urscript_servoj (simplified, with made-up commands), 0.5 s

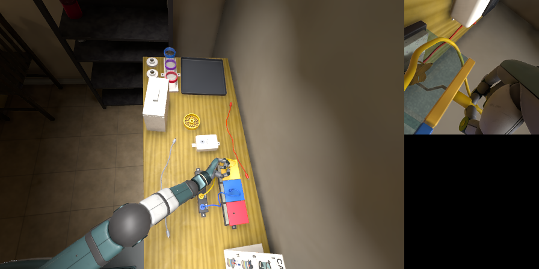R joints 56 72 79 -53 -84, 459 -657 931, -6 -98 -17, 100 -7 0, 0, tips 17 37 105, 19 53 107, 6 45 63. Torso joints 718. Base. Camera 256 -380 1818, 39 -15 -91, -5 -99 14
servoj([0.9832, 1.2546, 1.3748, -0.9218, -1.4648])
rq_move(255)
set_thumb([0.017, 0.037, 0.105])
set_index([0.019, 0.053, 0.107])
set_middle([0.006, 0.045, 0.063])
set_torso([0.718])
set_base([0.000, 0.000, 0.0000])

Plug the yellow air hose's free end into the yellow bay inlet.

servoj([0.9826, 1.2801, 1.3551, -0.9169, -1.4677])
set_thumb([0.020, 0.052, 0.096])
set_index([0.022, 0.037, 0.096])
set_base([0.000, 0.000, 0.0004])
